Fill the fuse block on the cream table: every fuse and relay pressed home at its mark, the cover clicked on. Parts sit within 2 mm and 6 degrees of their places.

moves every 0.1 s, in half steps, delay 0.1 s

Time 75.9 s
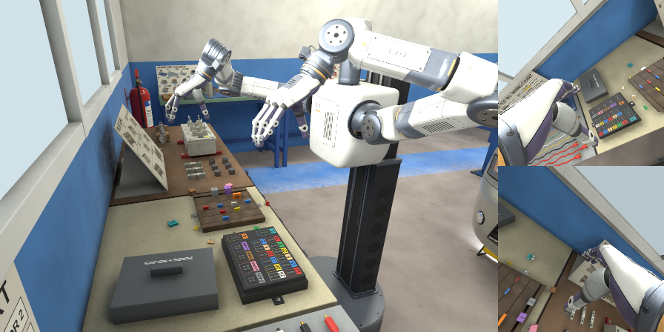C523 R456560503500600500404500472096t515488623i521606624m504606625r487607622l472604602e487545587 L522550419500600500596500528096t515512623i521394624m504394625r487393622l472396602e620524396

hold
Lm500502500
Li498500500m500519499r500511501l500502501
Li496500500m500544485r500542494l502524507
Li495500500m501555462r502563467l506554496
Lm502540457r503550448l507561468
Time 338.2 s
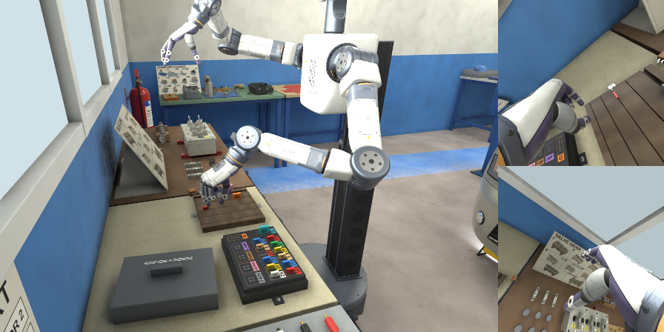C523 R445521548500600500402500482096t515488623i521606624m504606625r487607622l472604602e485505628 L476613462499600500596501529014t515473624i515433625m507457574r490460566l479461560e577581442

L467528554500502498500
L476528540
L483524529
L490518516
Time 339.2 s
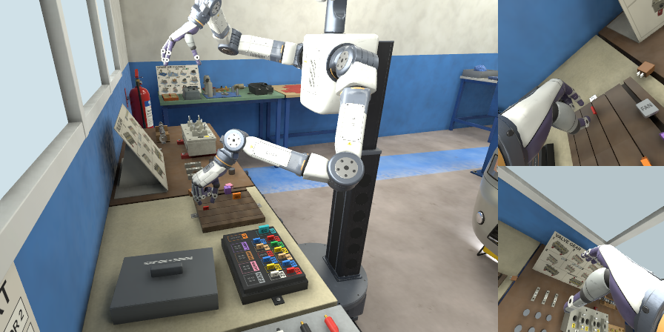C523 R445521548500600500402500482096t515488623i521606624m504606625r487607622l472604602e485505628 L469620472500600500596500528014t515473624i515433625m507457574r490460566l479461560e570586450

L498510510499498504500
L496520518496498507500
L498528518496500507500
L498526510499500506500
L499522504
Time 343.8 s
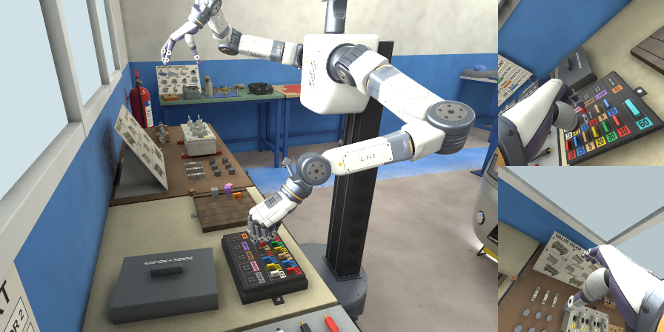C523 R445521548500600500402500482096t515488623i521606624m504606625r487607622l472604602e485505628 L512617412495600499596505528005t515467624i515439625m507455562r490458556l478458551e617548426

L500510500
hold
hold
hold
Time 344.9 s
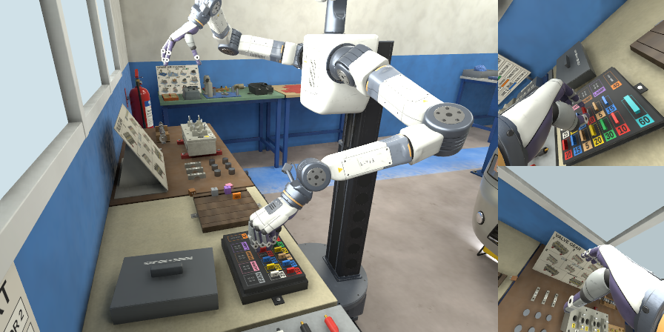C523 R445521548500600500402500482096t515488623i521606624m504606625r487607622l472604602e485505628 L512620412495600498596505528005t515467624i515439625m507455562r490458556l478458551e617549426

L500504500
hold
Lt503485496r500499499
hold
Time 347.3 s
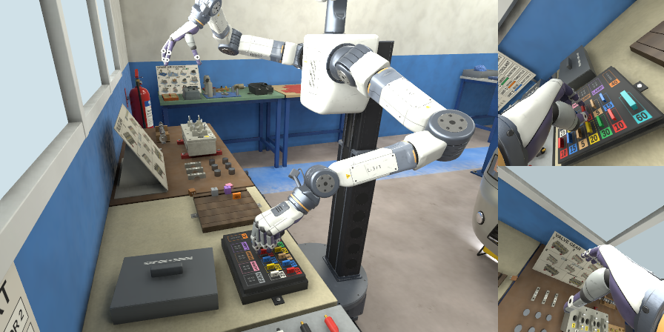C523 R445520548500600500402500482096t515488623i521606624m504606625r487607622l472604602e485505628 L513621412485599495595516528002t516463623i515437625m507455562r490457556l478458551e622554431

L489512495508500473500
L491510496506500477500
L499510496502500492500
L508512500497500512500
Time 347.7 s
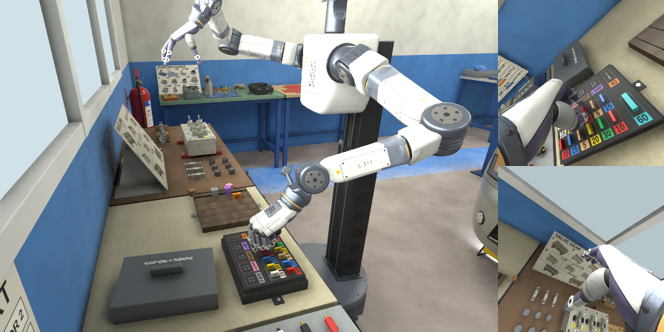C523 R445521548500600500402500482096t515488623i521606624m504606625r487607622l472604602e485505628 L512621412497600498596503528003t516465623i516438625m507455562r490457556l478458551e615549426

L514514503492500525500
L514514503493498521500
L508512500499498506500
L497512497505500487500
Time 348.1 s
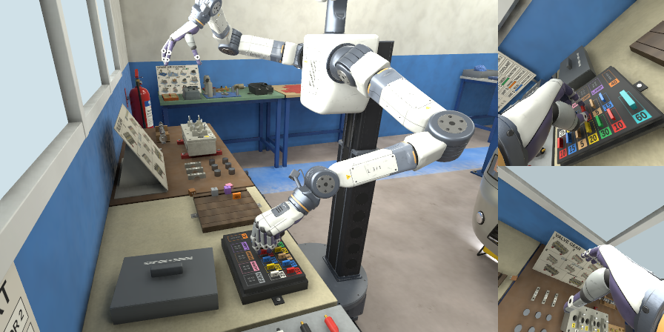C523 R445520548500600500402500482096t515488623i521606624m504606625r487607622l472604602e485505628 L513622412484599494595517528003t516464623i515437625m507455562r490457556l478458551e622555431

L491512496508500473500
L493512496507500479500
hold
L504510499499500506500
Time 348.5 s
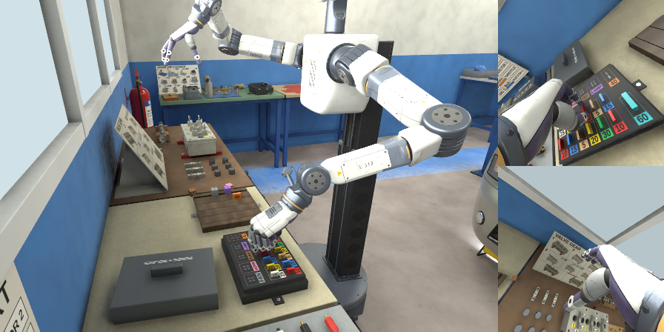C523 R445521548500600500402500482096t515488623i521606624m504606625r487607622l472604602e485505628 L513622412496600498596504528003t516464623i516437625m507455562r490457556l478458551e616549426

L508510502495500513500
L504506501496500507500
L500502500500500498500
L499500498t505465482
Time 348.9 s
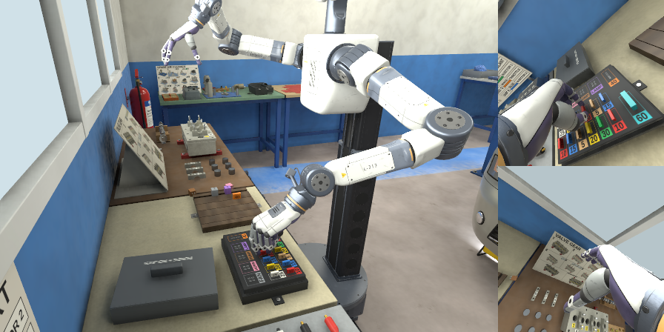C523 R445520548500600500402500482096t515488623i521606624m504606625r487607622l472604602e485505628 L513622412492600496596509528003t516464623i515437625m507455562r490457556l478458551e618551428

hold
hold
hold
Lt502481493i504524491
Lt500500499i500501500
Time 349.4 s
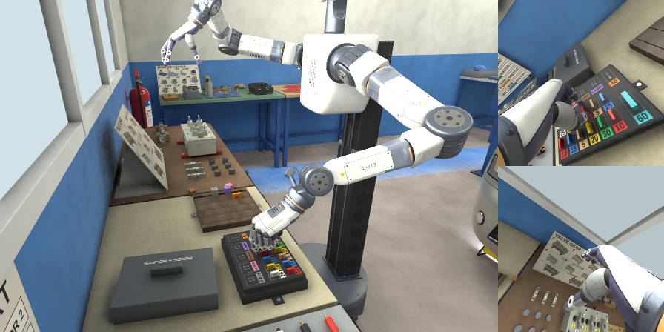C523 R445520548500600500402500482096t515488623i521606624m504606625r487607622l472604602e485505628 L513622412492600497596508528003t516464623i515437625m507455562r490457556l478458551e618551428

Lt500502500i500497500
Lt500503500i500496500
Lt500502500
hold
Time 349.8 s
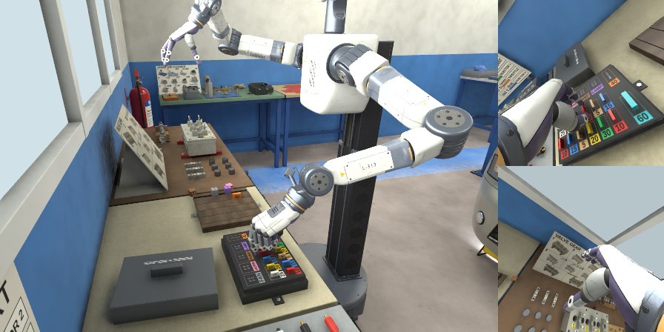C523 R445520548500600500402500482096t515488623i521606624m504606625r487607622l472604602e485505628 L513622412492600497596508528008t516467623i515433625m507455562r490457556l478458551e618551428

L500492502t500502500i500501500
L500472502i500502500
L495456511t500506501i500499500m500501505r500501502l500501501e504478493
L491448529500502498500t500506501m500502507r500502506l501502505e503482495
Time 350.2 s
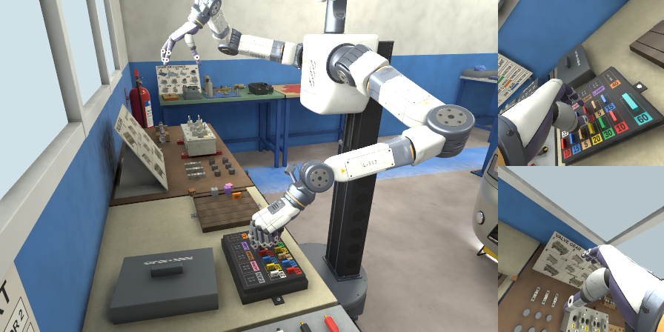C523 R445521548500600500402500482096t515488623i521606624m504606625r487607622l472604602e485505628 L513617413492600497596508528010t516470623i515434625m507456563r490457556l478459551e619549427

L486456556t500507501i500496500m499502507r500501504l500501504e498500500
L480474582500500498500m499500506r500503504l500501503e487516501
L474492601501500496500t500504500i500497500r500502504l500500502e475528500
L471498612503500497500m500499504e463536501
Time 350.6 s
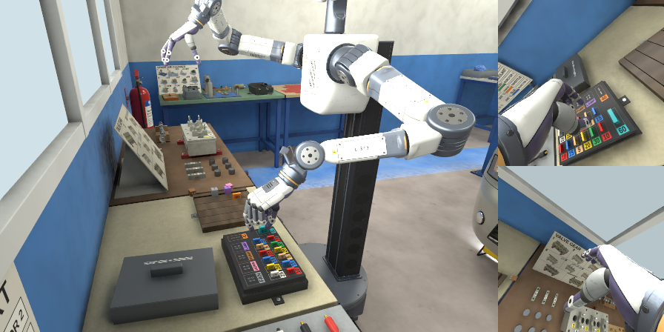C523 R445521548500600500402500482096t515488623i521606624m504606625r487607622l472604602e485505628 L509611428494600497596506528018t516476624i515429625m506457572r490461562l478460556e617551427

L470500616503500497500l500500502
L472500617r500500502
L472500617501500496500r500499502l500500502
L472502617
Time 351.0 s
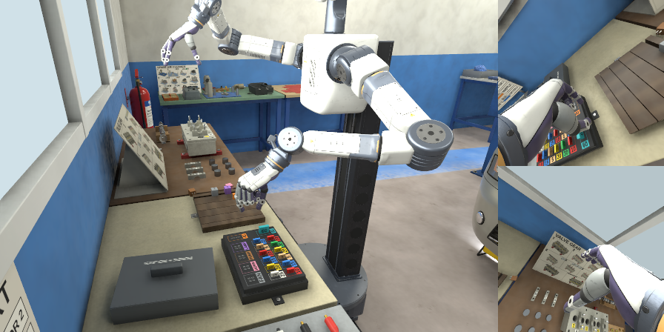C523 R445521548500600500402500482096t515488623i521606624m504606625r487607622l472604602e485505628 L504611452496600498596504528020t515478624i515428625m506457574r490460565l478460558e607563430

L471500612503502497500
L473500605l501500501
L475502595
L479510586500500498500l501501501
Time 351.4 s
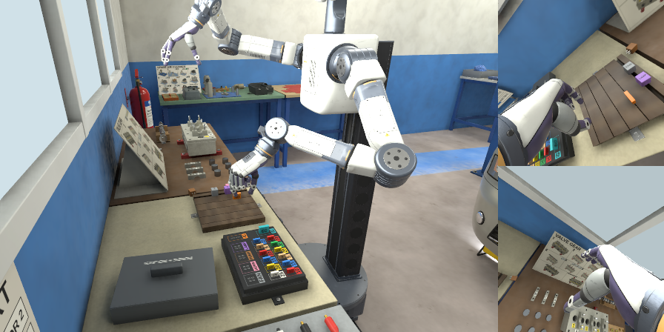C523 R445521548500600500402500482096t515488623i521606624m504606625r487607622l472604602e485505628 L498611474498600499596502528020t515478624i515428625m506457574r490460566l479460559e594579440

L482518574
L485524562500500498500
L489526547
L492526533502500499500
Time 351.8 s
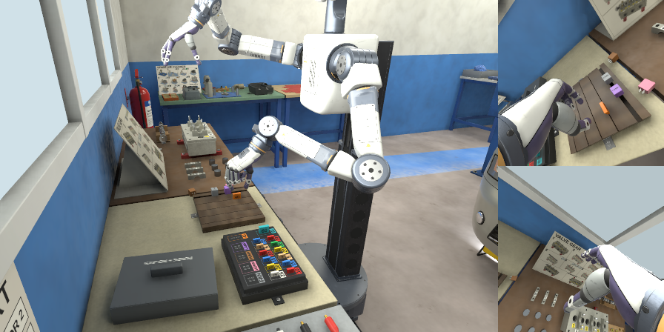C523 R445521548500600500402500482096t515488623i521606624m504606625r487607622l472604602e485505628 L495615487499600499596501528020t515478624i515428625m506457574r490460566l479461560e587588450

L495522521
L497512512
L499504506
hold
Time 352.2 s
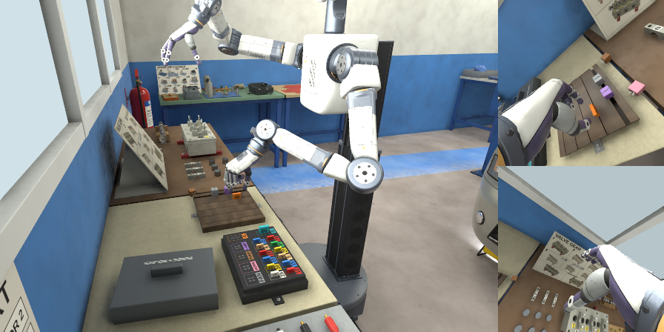C523 R445521548500600500402500482096t515488623i521606624m504606625r487607622l472604602e485505628 L494618491500600500596500528020t515478624i515428625m506457574r490460566l479461560e586590452

hold
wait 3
L498510510497500503500
L496520518497498505500
L496526518499498506500
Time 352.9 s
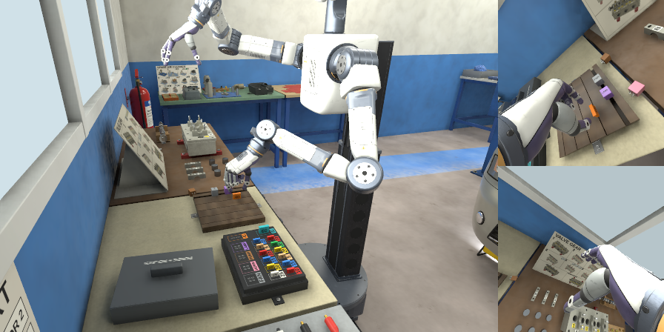C523 R445521548500600500402500482096t515488623i521606624m504606625r487607622l472604602e485505628 L494620492498600499596502528020t515478624i515428625m506457574r490460566l479461560e586591454

L498526510499498506500
L499522504
L500516500
hold
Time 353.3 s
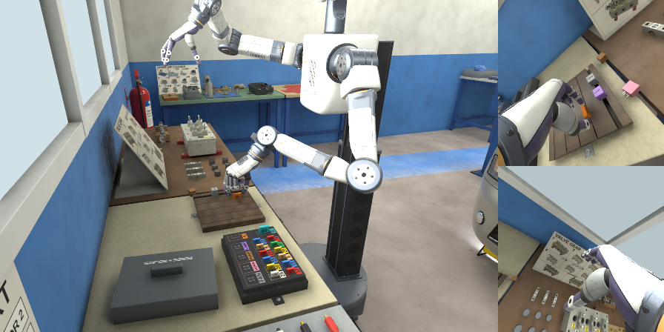C523 R445521548500600500402500482096t515488623i521606624m504606625r487607622l472604602e485505628 L493624494495600498596505529020t515478624i515428625m506457574r490460566l479461560e588592456

hold
hold
Lt500496500i500505500
hold
Li500505500
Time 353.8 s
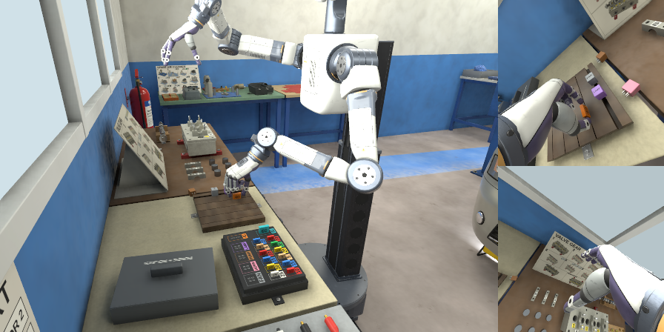C523 R445521548500600500402500482096t515488623i521606624m504606625r487607622l472604602e485505628 L493625494495600498596505529017t516476624i515431625m506457574r490460566l479461560e588592456

Lt500497500i500505500
Lt500499500i500503499
Lt500493499i501508498m500500498r500500498l500500498
Lt501486497i502513496m500500497r500500497l500500497
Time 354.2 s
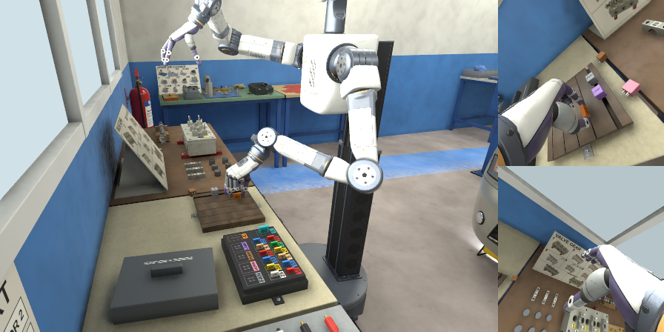C523 R445521548500600500402500482096t515488623i521606624m504606625r487607622l472604602e485505628 L493625494495600498596505529014t516475624i515434625m506457574r490460566l479461559e588592456

Lt501484496i502514496m500500497r500500497l501500497
Lt501483496i502515496m500500497r500500497l501499497
Lm500500497r500500497
Lt501484496m500500497r500500497l500500498
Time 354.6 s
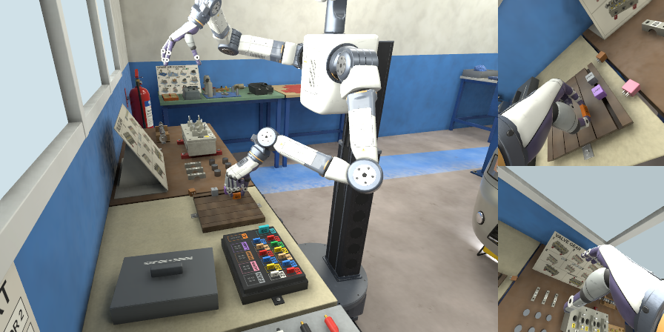C523 R445521548500600500402500482096t515488623i521606624m504606625r487607622l472604602e485505628 L493625494495600498596505529013t515473624i516434625m506457570r490460562l479460555e588592456

Lm500500497r500500497l500500498
hold
L500498500i502516495m500500497r500499497l500499498
L500484500
L499468498m500500497l500499498
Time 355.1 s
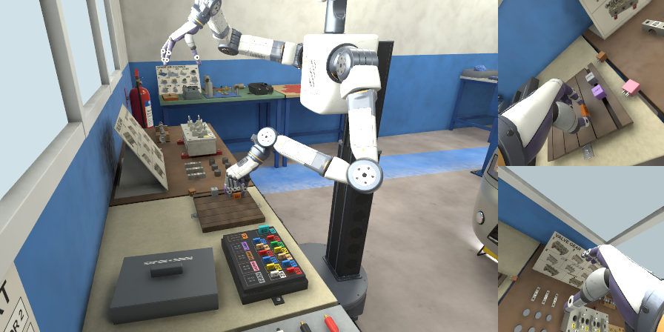C523 R445521548500600500402500482096t515488623i521606624m504606625r487607622l472604602e485505628 L493624494495600498596505529013t515473624i515434625m506456566r490459558l479460553e588592456

L499452485m500499498r499499499e487486478
L502446467
L501458435
L502478406m500499499r500499499l500499499
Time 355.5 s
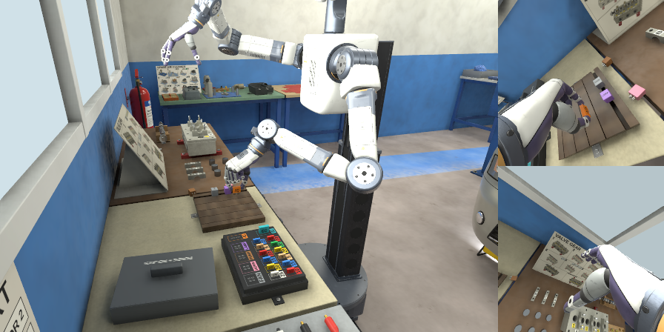C523 R445521548500600500402500482096t515488623i521606624m504606625r487607622l472604602e485505628 L493615489495600498596505529013t515473624i515434625m507456563r490459557l478459551e587588450

L501490383500502500500
L502496373
L502498371
L503500377
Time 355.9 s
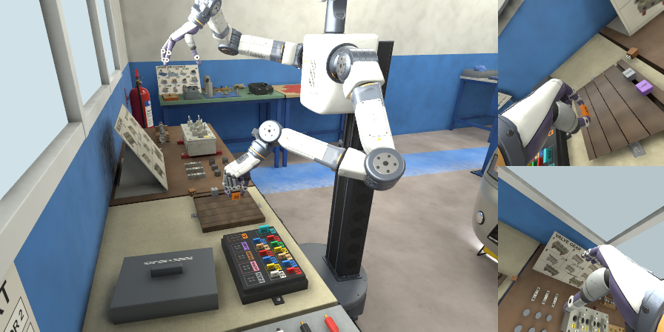C523 R445521548500600500402500482096t515488623i521606624m504606625r487607622l472604602e485505628 L494613465495600498596505528013t515473624i515434625m507455562r490458556l478458550e596574436

L504500390
L503500400500500500500
L503500412
L500500422
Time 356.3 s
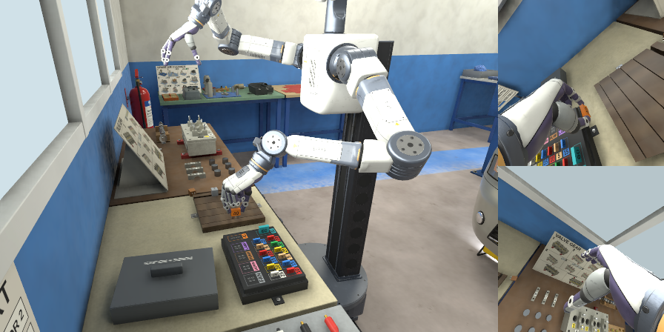C523 R445521548500600500402500482096t515488623i521606624m504606625r487607622l472604602e485505628 L494613443495600498596505528013t515473624i515434625m507455562r490458556l478458550e601563428

L500502438
L502506451
L503512472
L501516488
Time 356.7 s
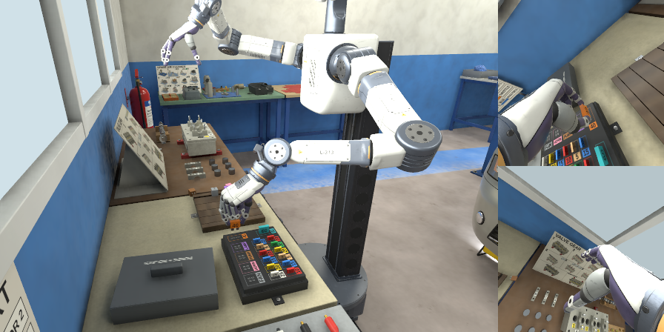C523 R445521548500600500402500482096t515488623i521606624m504606625r487607622l472604602e485505628 L494614431495600498596505528013t515473624i515434625m507455562r490458556l478458550e602558426

L499512498
L498506500
L500502500
hold
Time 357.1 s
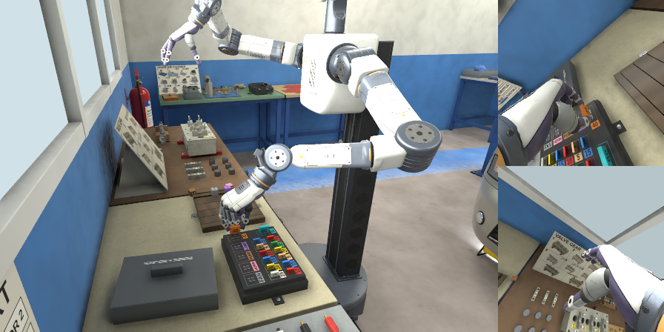C523 R445521548500600500402500482096t515488623i521606624m504606625r487607622l472604602e485505628 L494616430495600498596505528013t515473624i515434625m507455562r490458556l478458550e602559427

hold
hold
hold
L500504502502500500500t503474490i504525490m500501501r500499501l500500501
L500508502504500499500t505461481i507538481
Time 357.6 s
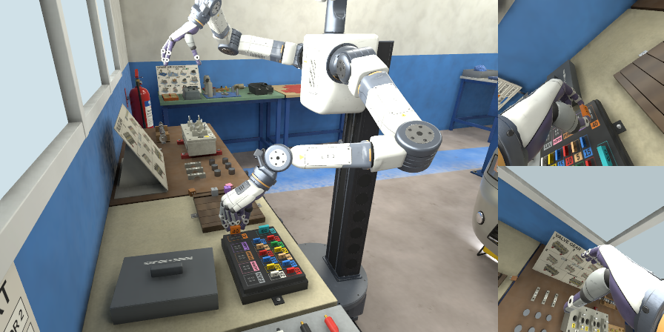C523 R445521548500600500402500482096t515488623i521606624m504606625r487607622l472604602e485505628 L494616430495600499596505528013t515473624i515435625m507455563r490458556l478458551e602559427

L502512500t505458479i508540479m500500501r500499500
L502512499i509541478
L502514499m500499500
L502514500m500500499
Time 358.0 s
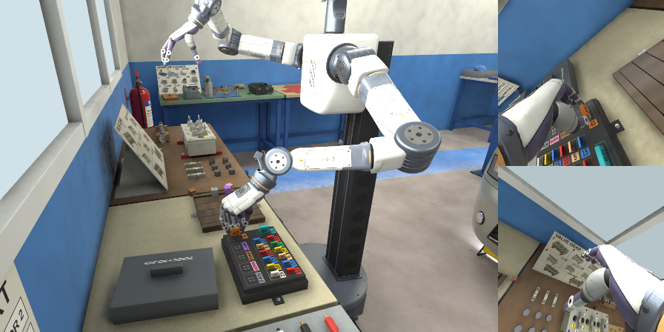C523 R445521548500600500402500482096t515488623i521606624m504606625r487607622l472604602e485505628 L494618430496600500596504528011t516471624i515434625m507455563r490457556l478458551e602560427

L502516500
L502518500
L504520499
L504524499
